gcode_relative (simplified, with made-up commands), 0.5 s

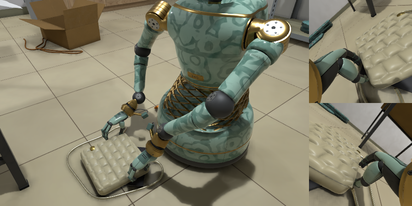R 274 -277 45, 36 4 -93, 86 -41 32, 46, tips 8 11 104, 15 69 105, 3 70 105. L 350 -70 49, -10 -17 -98, -98 21 7, 41, tips 8 -13 104, 16 -66 105, 3 -66 105. Camera 745 297 728, -65 -49 -57, -60 80 0

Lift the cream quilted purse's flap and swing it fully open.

T1 G91 G1 X-0.1 Y0.5 Z3.1 A-2.1 B-5.9 C-0.2 S52.3
T1 M100 (thumb) 3.9 -1.6 -0.7
T1 M100 (index) 1.9 0.9 -0.3
T2 G91 G1 X-0.3 Y-0.3 Z-0.1 A0.0 B0.0 C0.0 S42.8
T2 M100 (thumb) 4.3 0.0 0.1
T2 M100 (index) 1.1 0.0 0.4
